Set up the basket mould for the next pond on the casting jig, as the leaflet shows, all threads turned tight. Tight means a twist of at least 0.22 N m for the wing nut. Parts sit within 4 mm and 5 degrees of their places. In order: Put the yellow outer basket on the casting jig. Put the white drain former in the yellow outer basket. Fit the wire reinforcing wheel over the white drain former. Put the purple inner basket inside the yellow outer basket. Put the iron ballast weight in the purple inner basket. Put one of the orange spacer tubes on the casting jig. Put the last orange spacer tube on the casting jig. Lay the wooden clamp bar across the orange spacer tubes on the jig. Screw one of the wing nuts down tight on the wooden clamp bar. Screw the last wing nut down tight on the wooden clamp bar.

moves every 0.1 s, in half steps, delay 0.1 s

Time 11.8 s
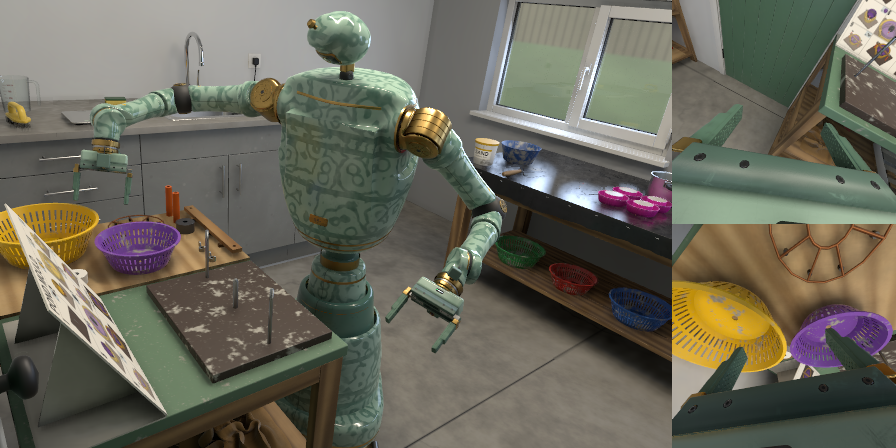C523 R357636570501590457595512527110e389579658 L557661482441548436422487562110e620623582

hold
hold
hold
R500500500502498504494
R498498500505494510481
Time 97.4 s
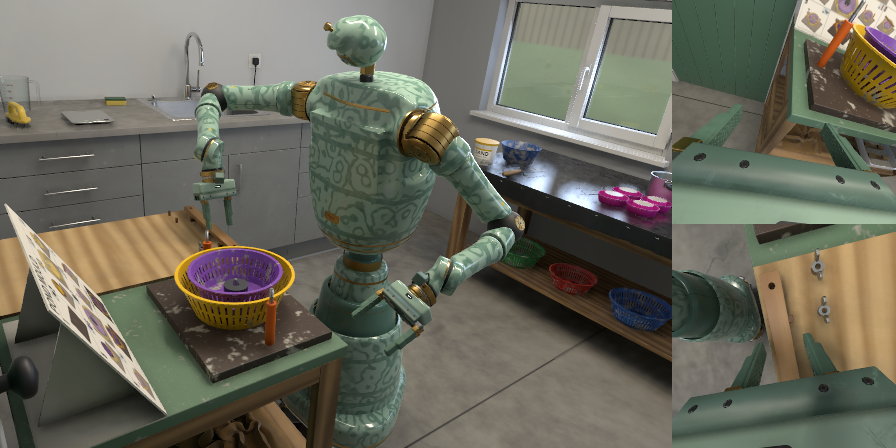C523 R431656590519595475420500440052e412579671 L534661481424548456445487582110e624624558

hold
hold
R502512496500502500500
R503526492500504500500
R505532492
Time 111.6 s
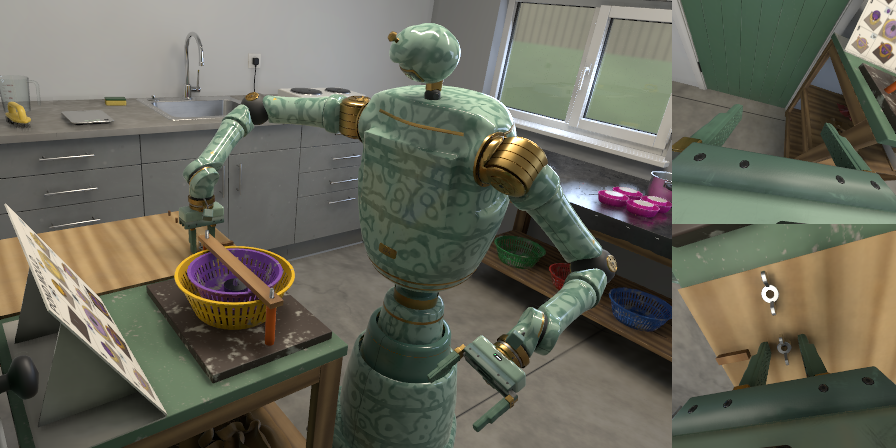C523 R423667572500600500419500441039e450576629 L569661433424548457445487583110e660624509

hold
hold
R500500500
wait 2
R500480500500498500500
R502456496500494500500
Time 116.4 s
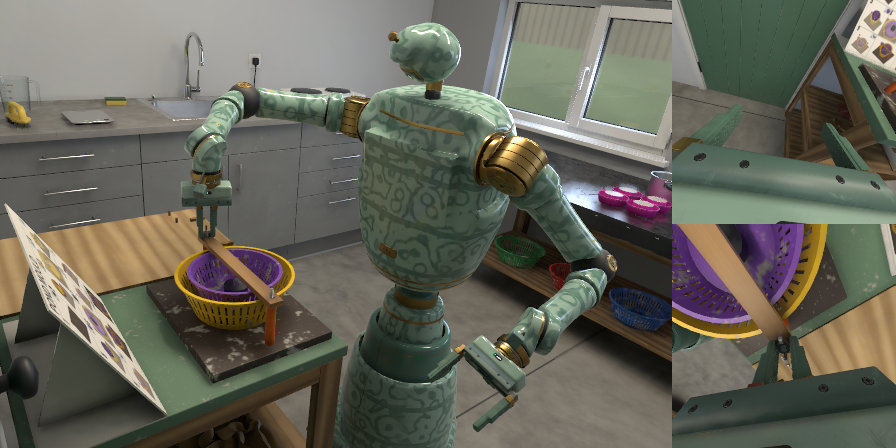C523 R436635531500600499402500480017e445566602 L569661433424548457445487583110e660624509

R500502498500588500523
R500500498500556500500
R500496498500522500535
R500490500
R500484500
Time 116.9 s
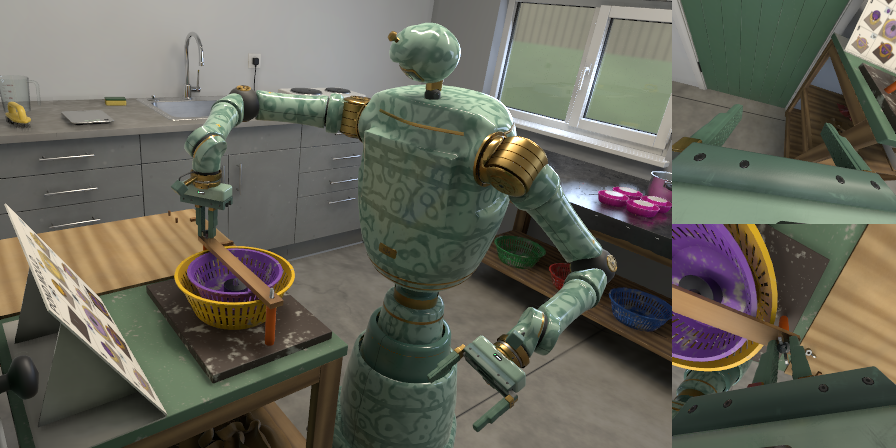C523 R436635531500600499405501530017e445568602 L569661433424548457445487583110e660624509

R500486500
R500494500
hold
hold
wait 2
R483498487
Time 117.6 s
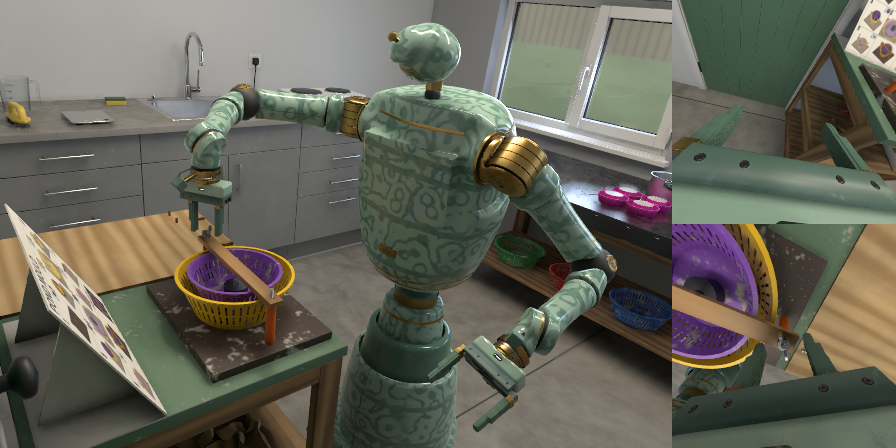C523 R435633531500600499405501530052e445567602 L569661433424548457445487583110e660624509

R464498477
R456498481
R460500497
R463500511
R466500521
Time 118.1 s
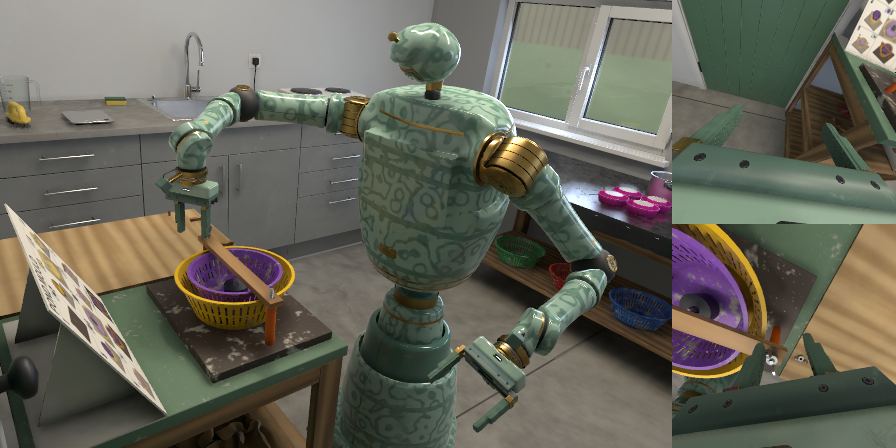C523 R428632528501600499405501530052e445567598 L569661433424548457445487583110e660624509

R481500534
R498500544
R514500551
R522500548
R530500530
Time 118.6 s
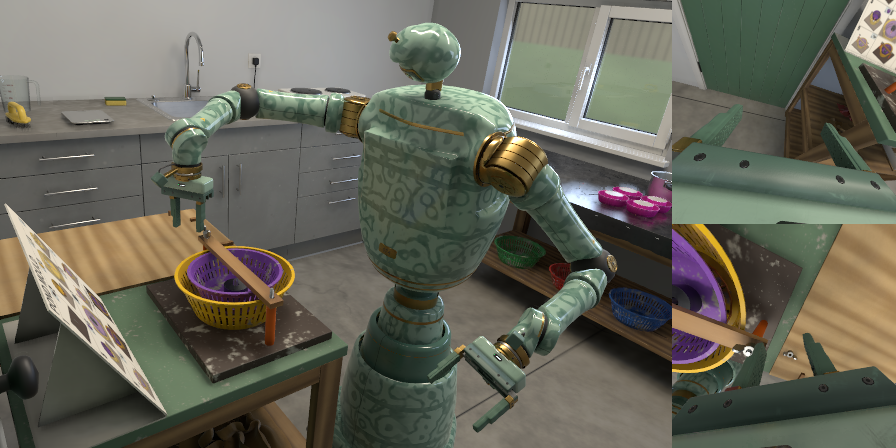C523 R424633536500600498405501530052e445567605 L569661433424548457445487583110e660624509

R537500507
R539500491500500498500
R537500481
R522498468
R502498456
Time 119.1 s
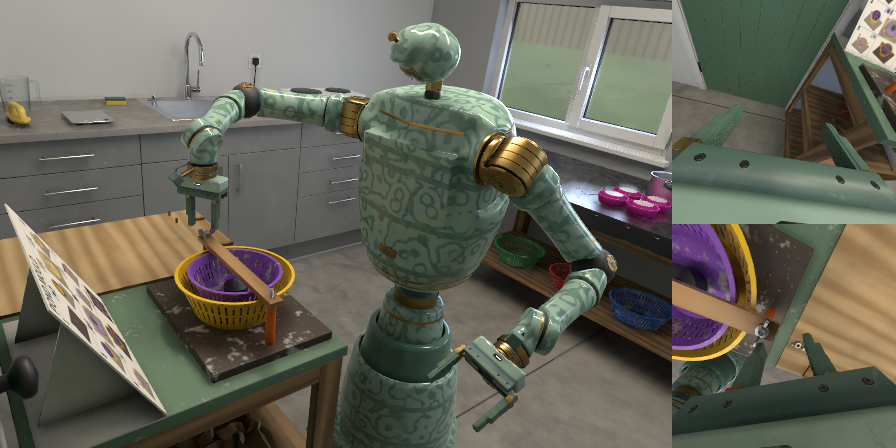C523 R432633539500600498405501530052e446567609 L569661433424548457445487583110e660624509

R486498449
R478498454
R470498474
R463500495
R463500511
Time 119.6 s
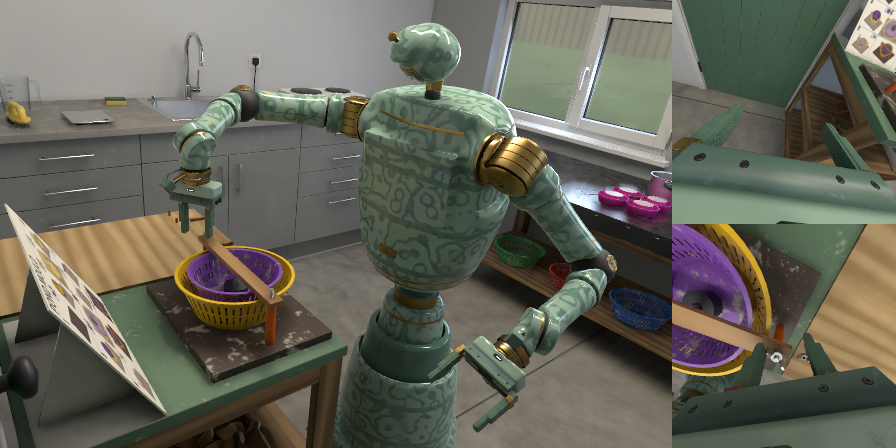C523 R430633528501600499405502530052e445568598 L569661433424548457445487583110e660624509

R466500521
R481502534
R498502546
R514500551
R522500548
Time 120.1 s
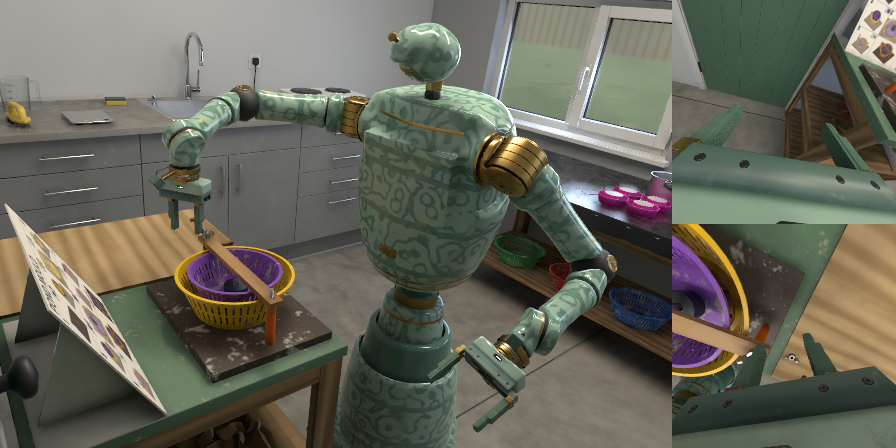C523 R424633534501600498405501530052e445568603 L569661433424548457445487583110e660624509

R530500528
R537498505
R539498489
R537498481
R522498468
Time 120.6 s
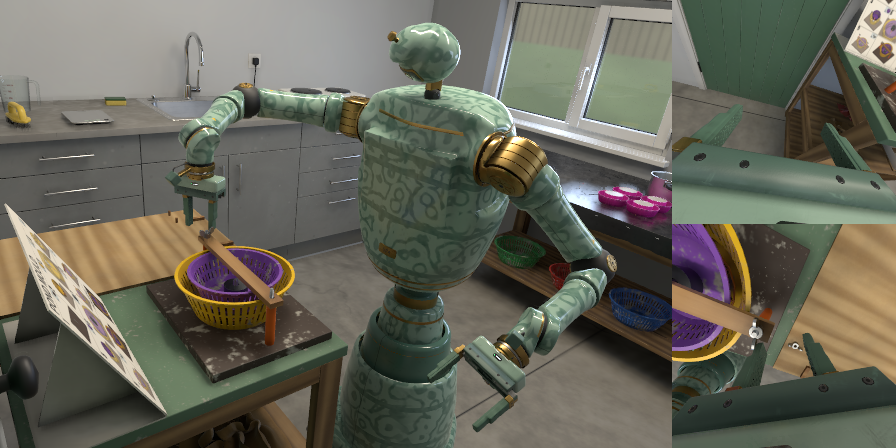C523 R430633540500600498405501530051e446568610 L569661433424548457445487583110e660624509

R501498458
R486500451
R478500454
R470500472
R463500495
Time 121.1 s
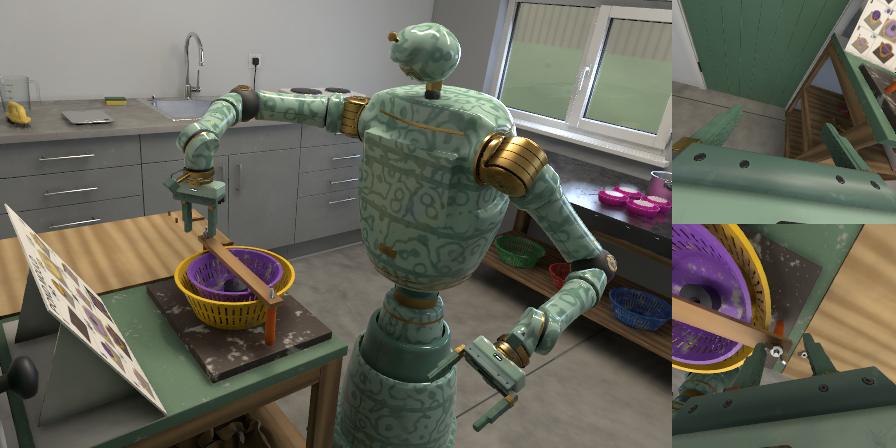C523 R432633530501600499405501530052e445568600 L569661433424548457445487583110e660624509

R463500511
R466500521
R481500534
R500500546
R514500551
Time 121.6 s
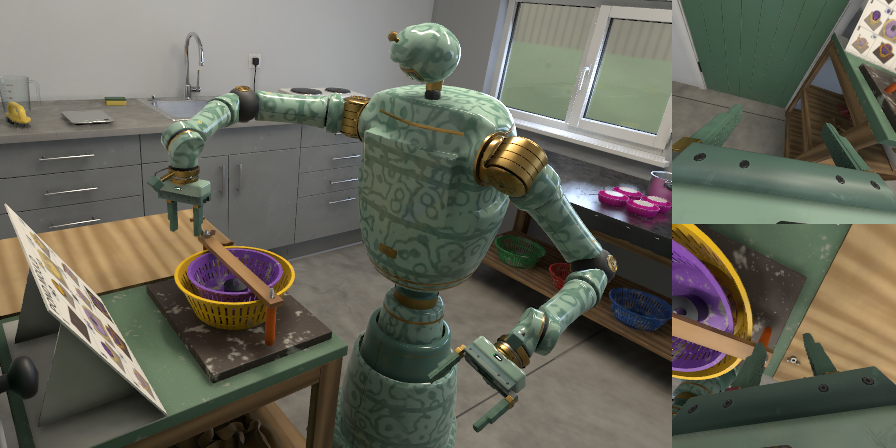C523 R423633531501600498405501530052e445568600 L569661433424548457445487583110e660624509

R522500548
R530500528
R537500505e501494512
R539500491e500492498
R537498483
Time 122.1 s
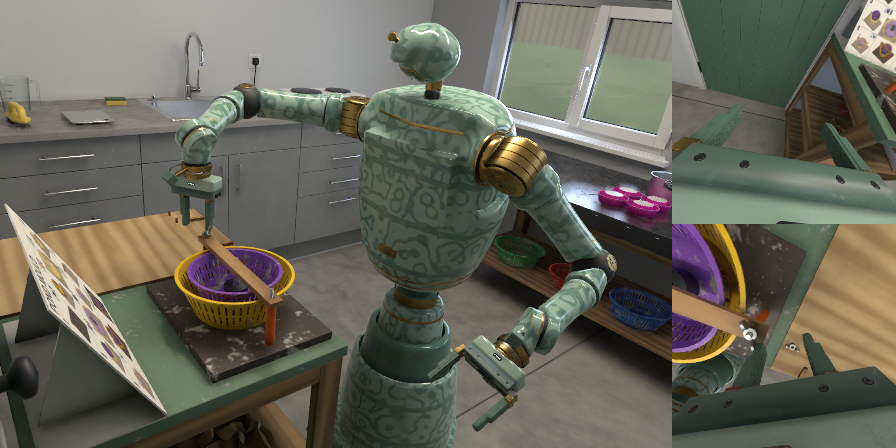C523 R429633540500600498405501530051e446567610 L569661433424548457445487583110e660624509

R522498468
R500498456
R486500449
R478498454
R470500474
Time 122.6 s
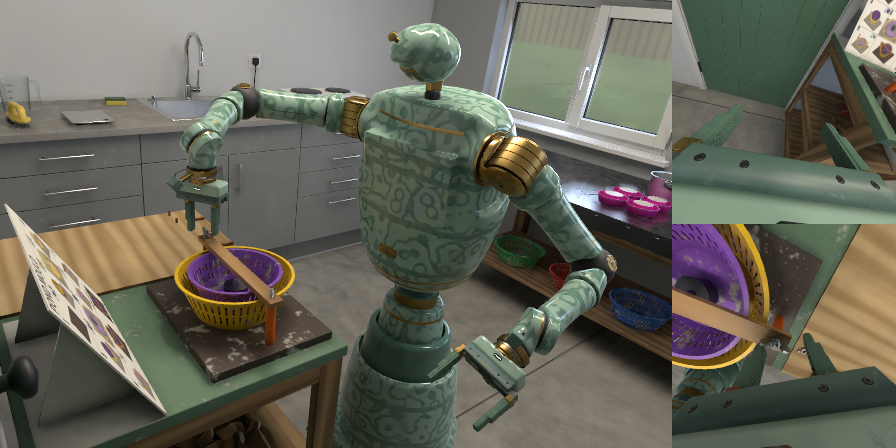C523 R432633531501600499405501530052e445567602 L569661433424548457445487583110e660624509

R463500495
R463500511
R465500519
R481500534
R498500546
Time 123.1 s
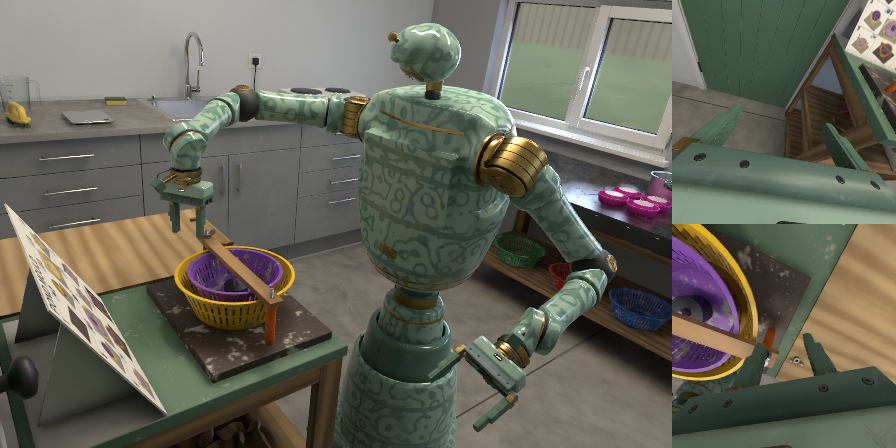C523 R424633529501600498405502530052e445567598 L569661433424548457445487583110e660624509

R512500551
R520500549
R524500530
R523500510
R514500501
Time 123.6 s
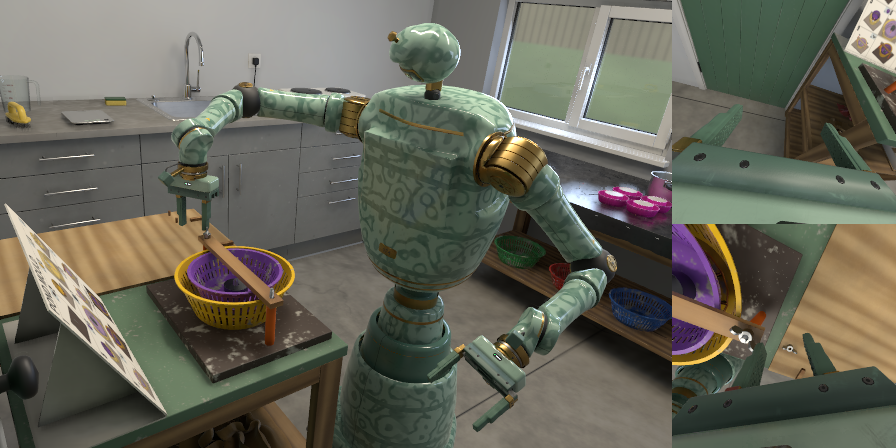C523 R427634540500600498405501530052e446567610 L569661433424548457445487583110e660624509

hold
hold
R511500511
R521498516502498500500
R532498503
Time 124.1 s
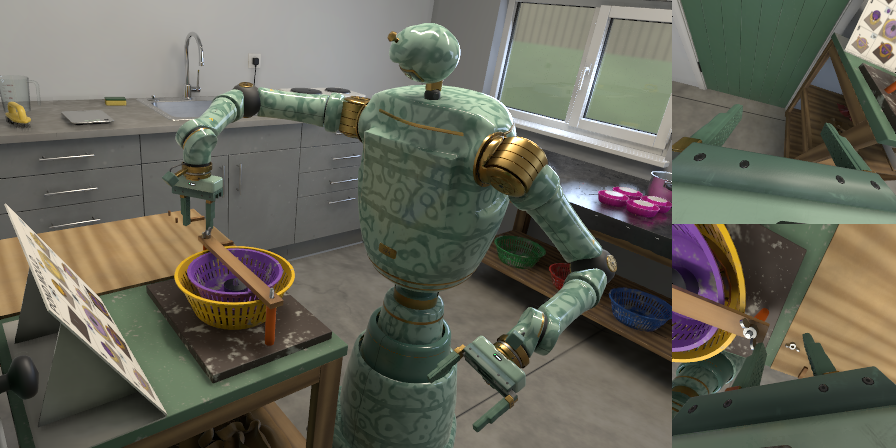C523 R429634541501600498405501530052e446567611 L569661433424548457445487583110e660624509

R537500481
R527506456
R511510443500500500484
R504510456
R502506478
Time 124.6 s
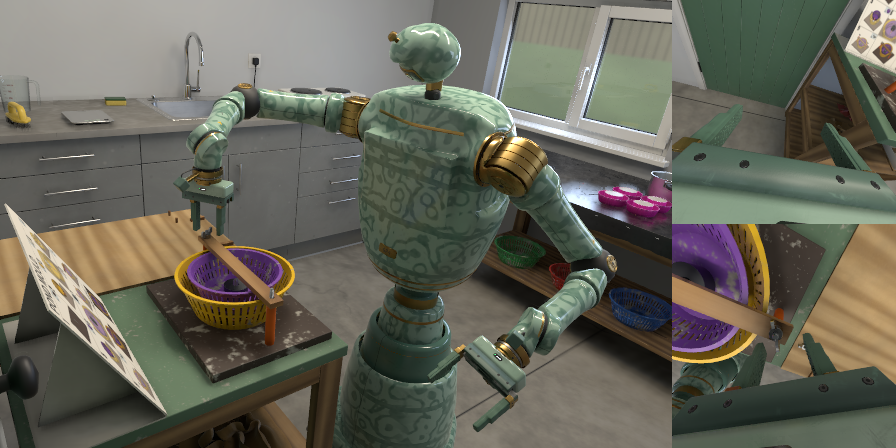C523 R436635534501600499404501529044e445568605 L569661433424548457445487583110e660624509

R502502494
hold
hold
R500500500500500500472
hold
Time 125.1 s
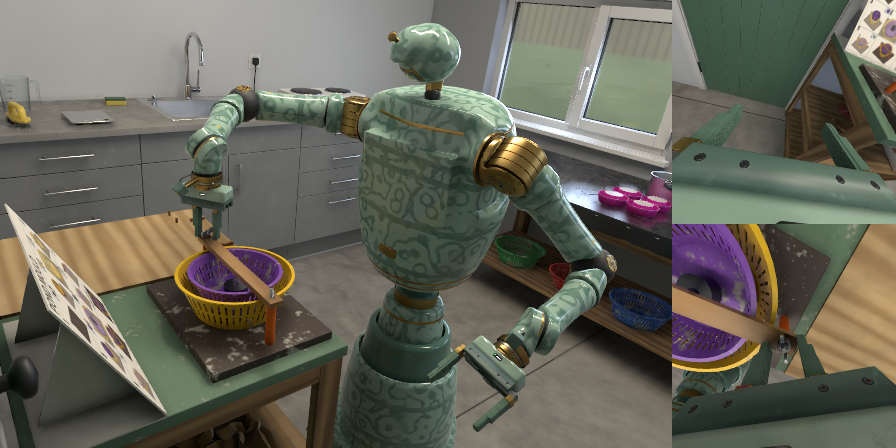C523 R436636531501600499404501529036e445568602 L569661433424548457445487583110e660624509

hold
hold
R502500500500508500500
R502500500500546500500
R502500500500588500500
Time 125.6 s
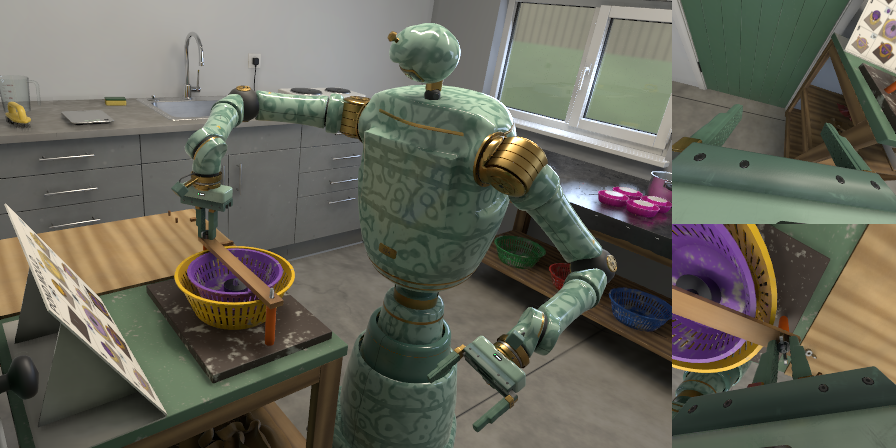C523 R436636531500600499405501530017e445568602 L569661433424548457445487583110e660624509

R502500500500610500500
R502500500500612500500
R502498500500614500500
R500498500500614500500
R500498500500614500500
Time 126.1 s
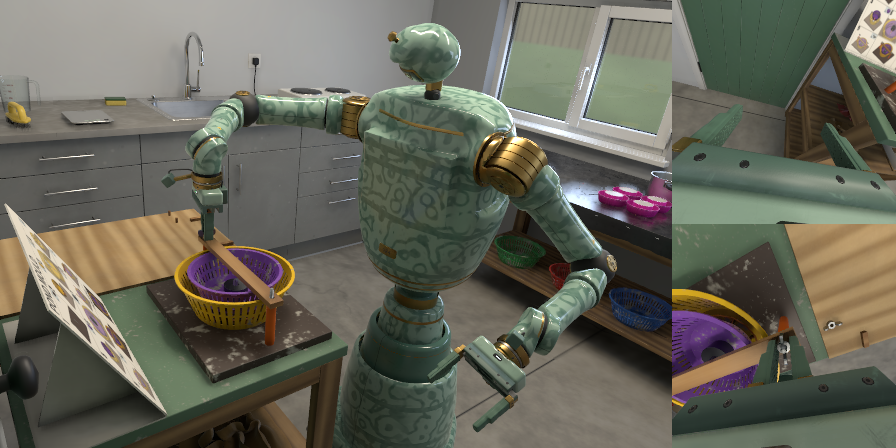C523 R436636531500600499457501590017e445572603 L569661433424548457445487583110e660624509

R500498502500614500500
R500498502500614498500
R502498502500614498500
R502500502500614500500e500510500
R502500502500606500500
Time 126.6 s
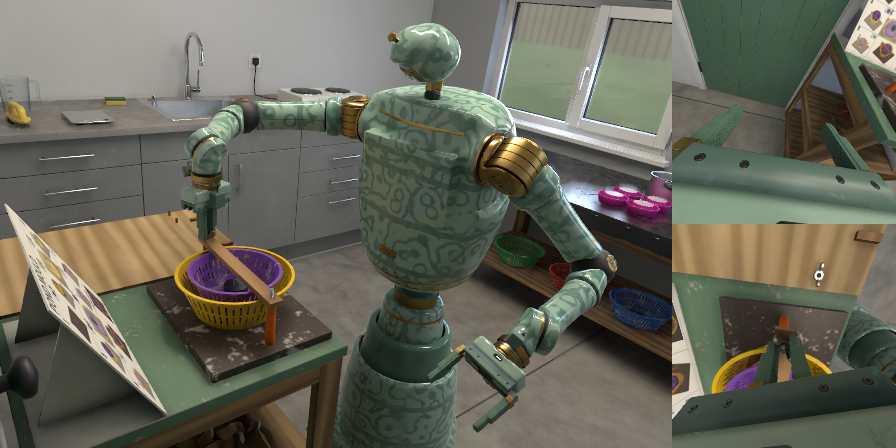C523 R436636531501600499556500583016e445577603 L569661433424548457445487583110e660624509

R502500502500570500500
hold
R502500502502508498500
hold
hold
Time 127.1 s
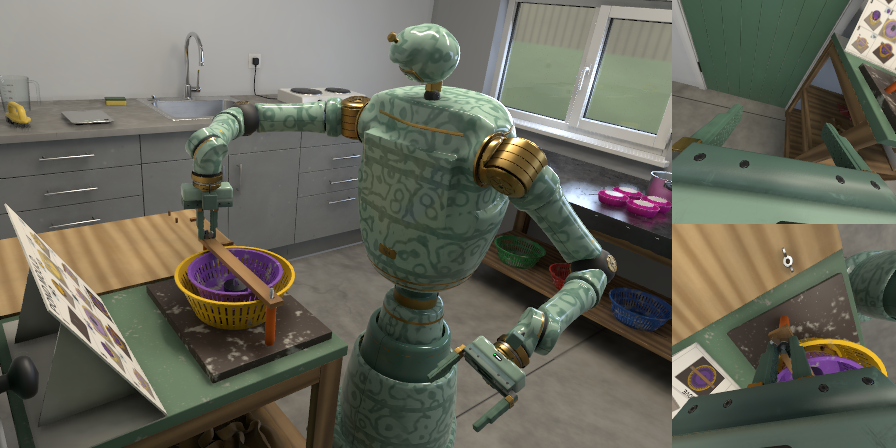C523 R436636531500600499593501537017e445578603 L569661433424548457445487583110e660624509

R502500502500504500528
hold
hold
R500498500
R500496500
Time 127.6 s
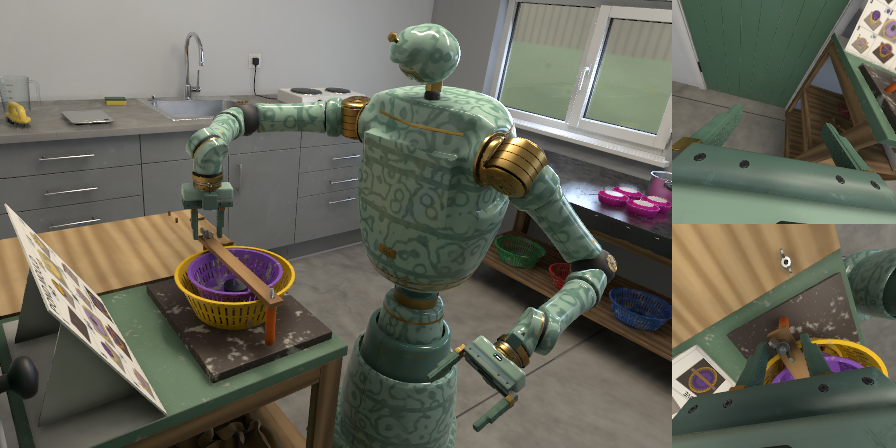C523 R436636531500600499594500535045e446578603 L569661433424548457445487583110e660624509

R500482500
R500464504500498500500
R500450522500496500500
R497448540500492500497
R495480561502488498500
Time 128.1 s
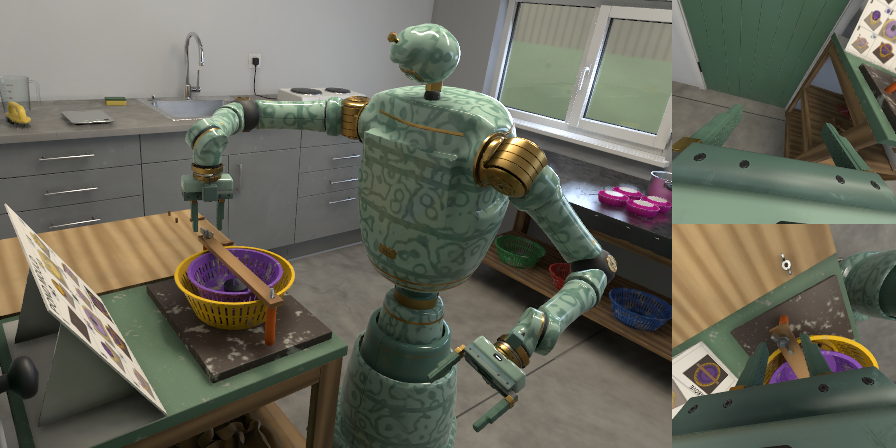C523 R436630533500600499593500537045e445575605 L569661433424548457445487583110e660624509

R493520569502484498496
R495556567500482500500
R497574560500484500500
R497582556502486500500
R496582550502486500500
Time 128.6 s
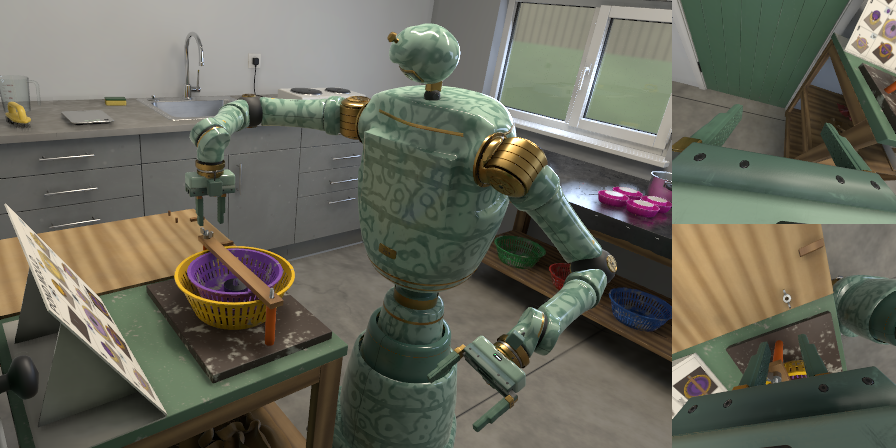C523 R434636549500600499587500549040e447577620 L569661433424548457445487583110e660624509

R497578540500486500500
R498570530500488500500
R500552520500492500500
R501536514500494500500
R500518506
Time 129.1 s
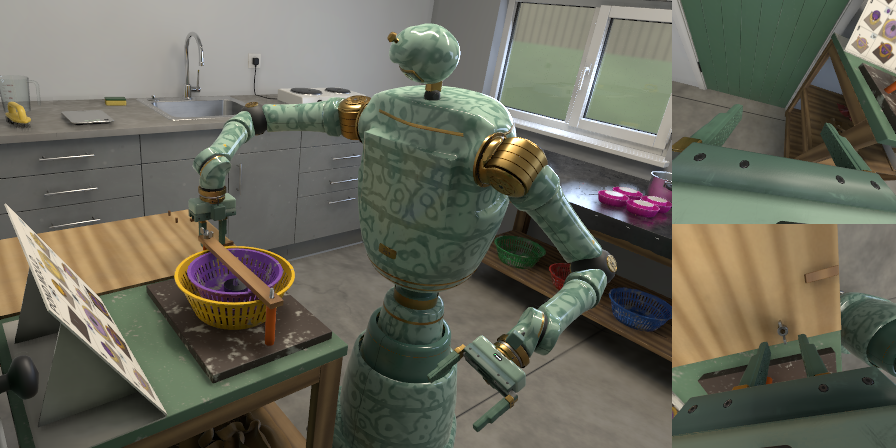C523 R433655559501600500581499558040e450583627 L569661433424548457445487583110e660624509

R500506502
hold
hold
R500512496500500502500
R497524492
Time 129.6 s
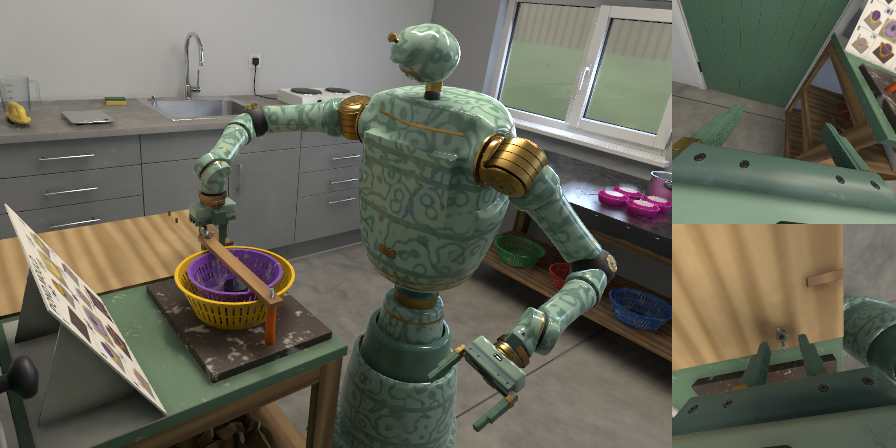C523 R433658560500600500581500559040e450584627 L569661433424548457445487583110e660624509

R498532494
R498532498
R500526500
R502520500
R500510500
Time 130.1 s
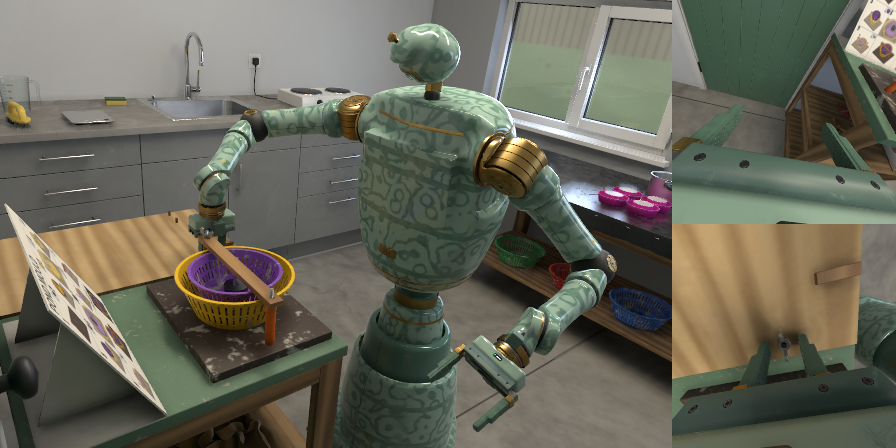C523 R433666559500600500581500559040e450588625 L569661433424548457445487583110e660624509

R500504500
hold
R500500500500500500468
hold
hold
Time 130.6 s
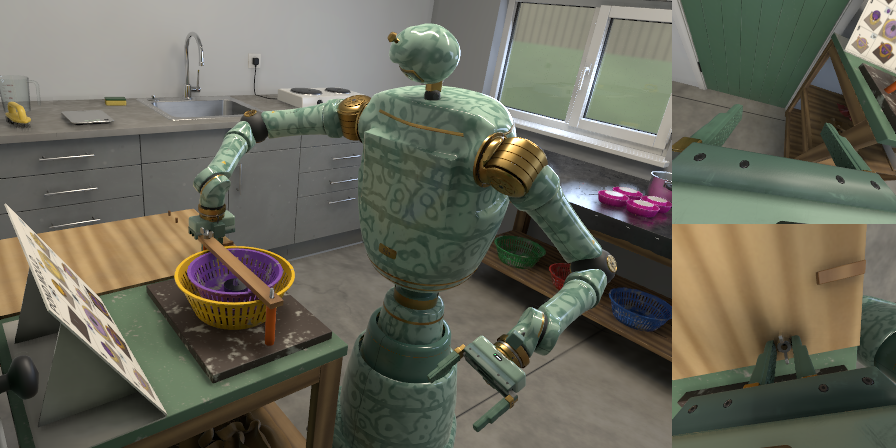C523 R433667559500600500581500559017e450588624 L569661433424548457445487583110e660624509

hold
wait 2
R502482500500498500500
R502460500500494500500
R500436500500484500500
R502424500500474500500
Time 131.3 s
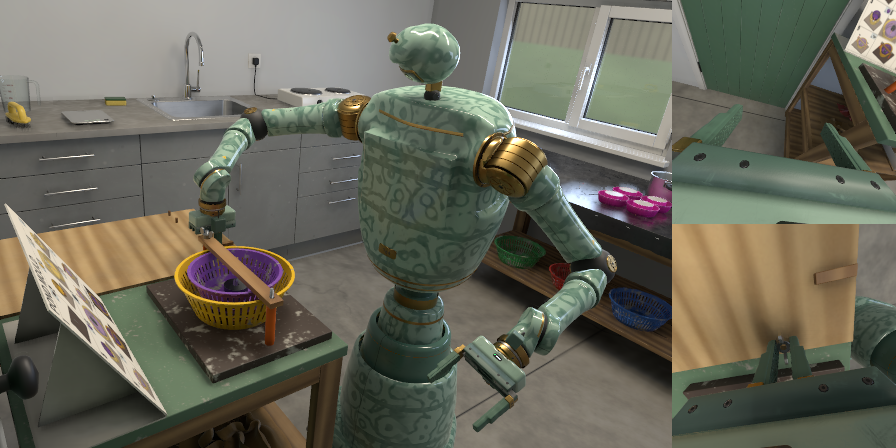C523 R433661558500600500579500562017e450587625 L569661433424548457445487583110e660624509

R511420489500468500500
R524426474500464500500e491464489
R541442457502462500500
R554454444502462500500
R563462437500464498500
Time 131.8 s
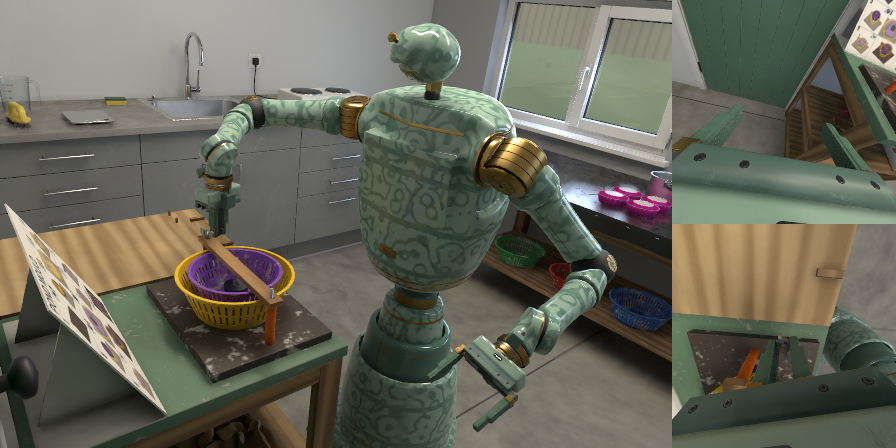C523 R438644553499600500559501581017e449578624 L569661433424548457445487583110e660624509

R563462435500464498500
R559462433500464500500
R553462430500462500500
R544464426500462498500
R536464423500464498500
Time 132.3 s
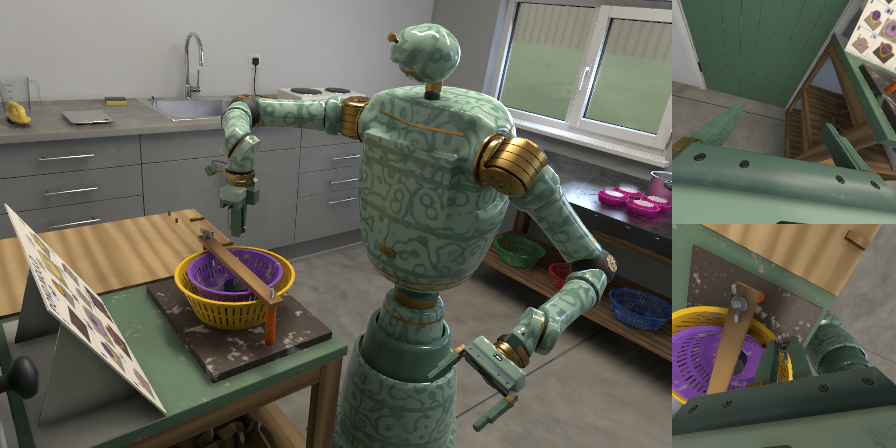C523 R455633534499600500524500597017e445575607 L569661433424548457445487583110e660624509

R527464418498464500500
R521462416498464500500
R515462413500464500500
R511464411500464500500
R511468411500464500500
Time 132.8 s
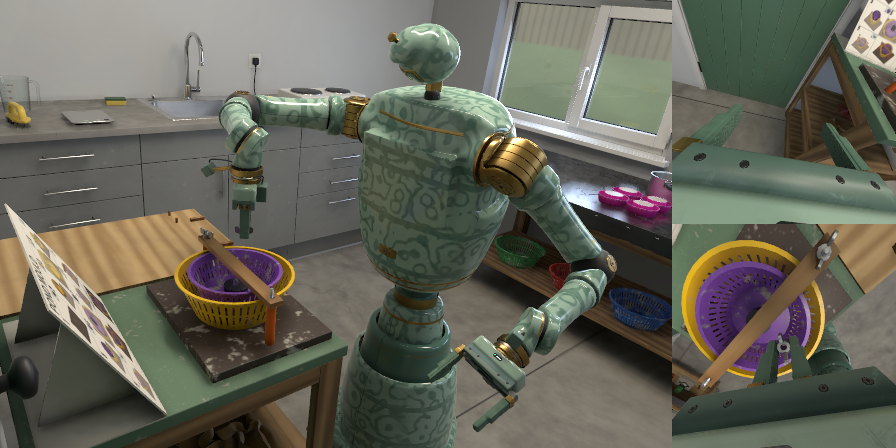C523 R461624512500600501491499600017e447569585 L569661433424548457445487583110e660624509

R513474411498464500500
R517486410498462500500
R523500414498462500500
R529512413498464502500
R531522415498464502500
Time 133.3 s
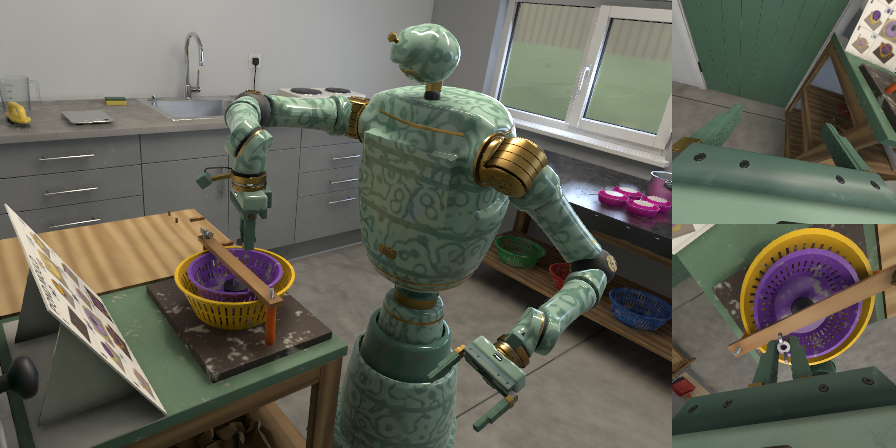C523 R466619491501600501461500592017e457564562 L569661433424548457445487583110e660624509

R532528423498466500500
R531528431498470500500
R524522448500476500500
R515514465500476500500
R507508483498446500500
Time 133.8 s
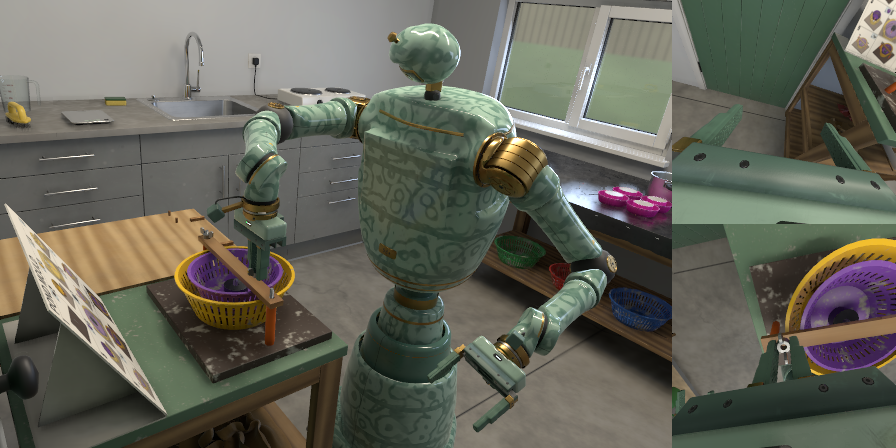C523 R474626471500600501435500576017e472567543 L569661433424548457445487583110e660624509

R502504496498410500500
R498500502500392500500
R498498500502388500500
R500498500502386500500
R500500502500386498500
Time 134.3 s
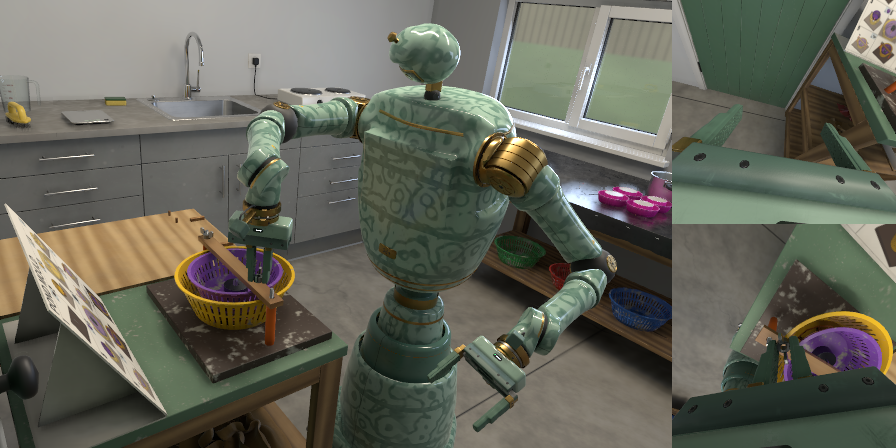C523 R475627469500600500401500512017e474566541 L569661433424548457445487583110e660624509

R500500502500386498500
R500498502500386498500
R500498500502386500500
R500500500502386500500
R502500500500386500500
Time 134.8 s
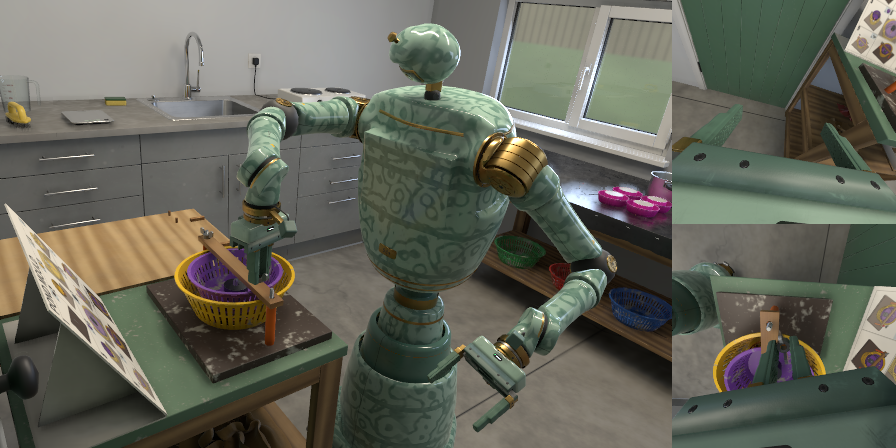C523 R475626469500600500448500415017e475564541 L569661433424548457445487583110e660624509

R500498502500394498500
R500498502500432498500
R500500500500474500500
R500500500
hold
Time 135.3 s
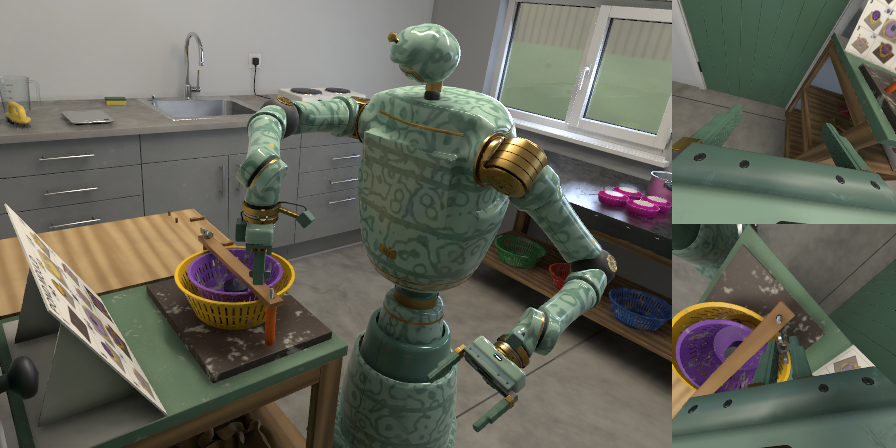C523 R475627469500600500507500400017e475563541 L569661433424548457445487583110e660624509

R502500502
R512506503
R524512504
R528514504
R526514504
R516512503500500498500
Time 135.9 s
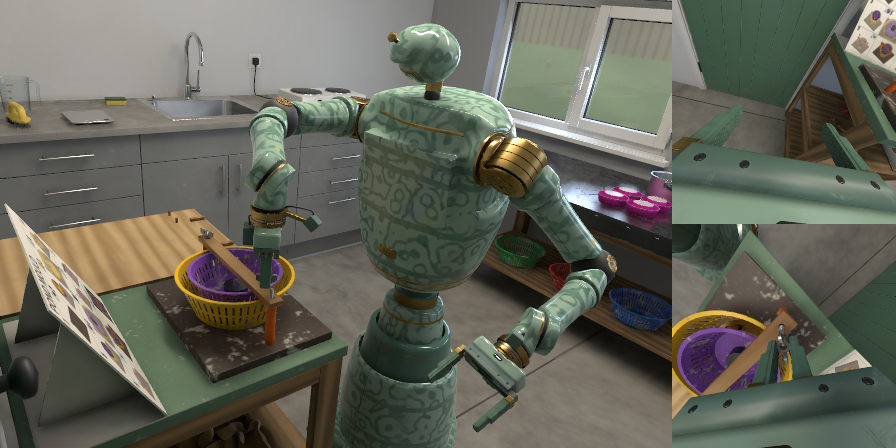C523 R479629470500600500507500400017e474563541 L569661433424548457445487583110e660624509

R506510502
R500510500
R500510500
R500506500
R500502502
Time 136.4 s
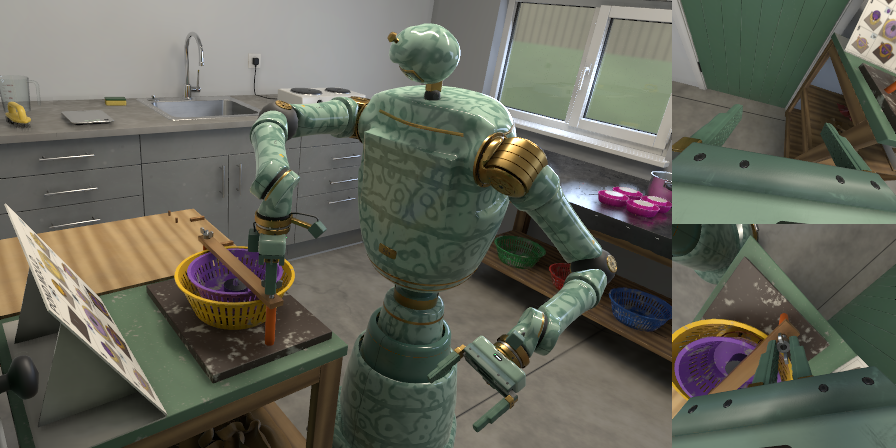C523 R481632470501600500507500400017e474565541 L569661433424548457445487583110e660624509

hold
hold
R500504500
R500510500
R500514500
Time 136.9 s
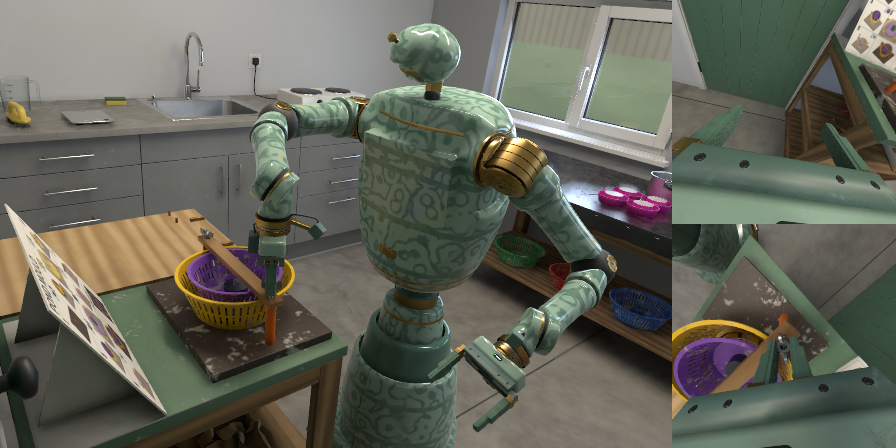C523 R481632470501600500507500400017e474565541 L569661433424548457445487583110e660624509

R502512500500506500500
R502506500500536500500e500514500
R500504500500570500500
R500504498500588502500
R500504498500592502500
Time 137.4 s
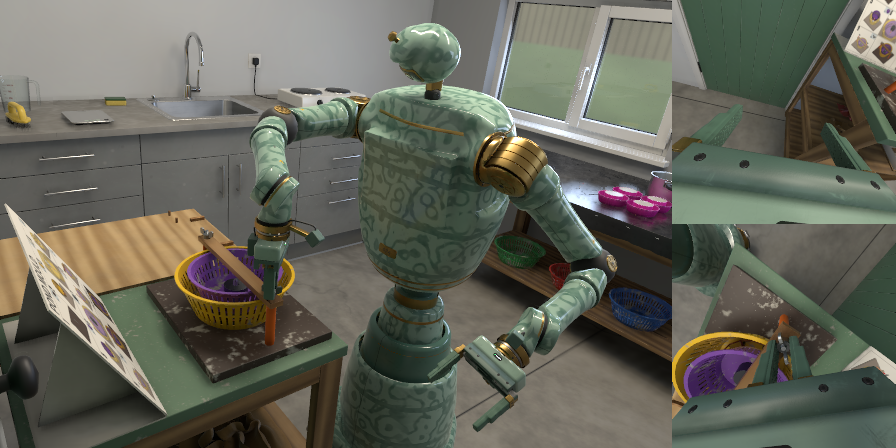C523 R481635470501600500482500402017e474568541 L569661433424548457445487583110e660624509

R500502498498592500500
R500502496498594500500
R500502496500594500500
R500502496498594502500
R498502494498592502500
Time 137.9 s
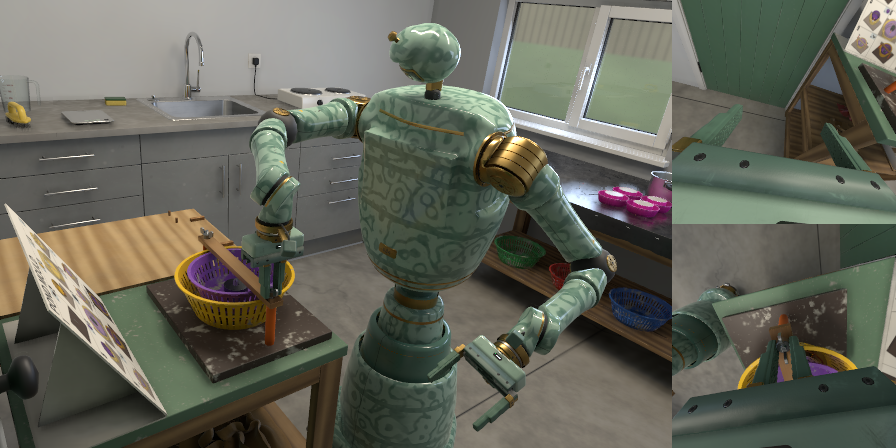C523 R481635471501600500419501441017e474569541 L569661433424548457445487583110e660624509

R498502494498586500523
R498500494498556500500
R498496494498522500535
R498490494
R498484496
